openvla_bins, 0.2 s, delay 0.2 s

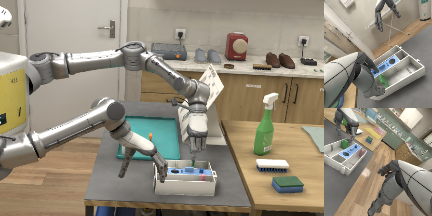R -61 200 1309, -4 94 33, 100 5 -2, 104, tips 9 -10 133, 25 112 135, 7 113 135, -11 113 131. L 110 166 1557, -6 95 30, -6 -30 95, 29, tips 13 -20 134, 16 -82 136, 7 -47 80, -11 -44 71. Base. Camera 760, 6 -94 -33

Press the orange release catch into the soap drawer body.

128 128 128 128 128 128 255 128 128 128 128 128 128 128 128 128 128 128 128 109 113 157 129 131 123 75 128 128 128 128 128 128 128 128 128 128 128 128 128 128 128
